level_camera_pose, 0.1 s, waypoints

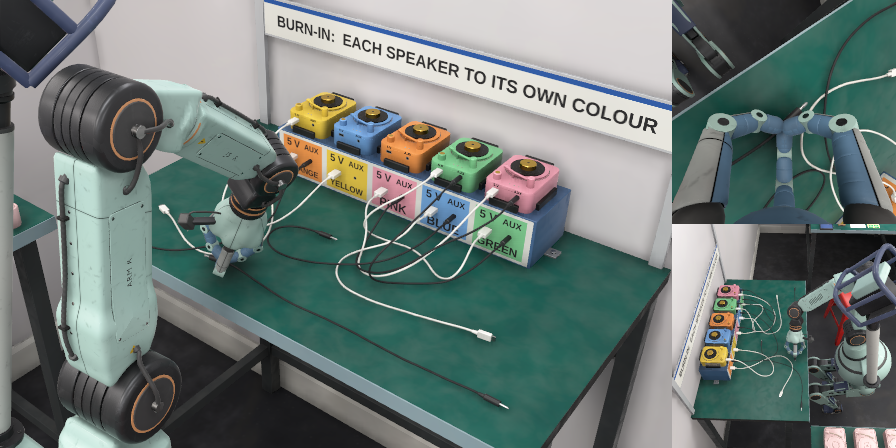R -187 814 1137, -35 90 27, 17 -22 96, 1, tips 0 -10 132, 6 3 130, -8 5 133. Base. Camera 828, 0 54 84, 100 -1 0
R453704534465590527517478596001t500500500i500500500m500500500 B500500500

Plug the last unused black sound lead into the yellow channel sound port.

R454698534465590527517478596000t500503498i498499499m505497497
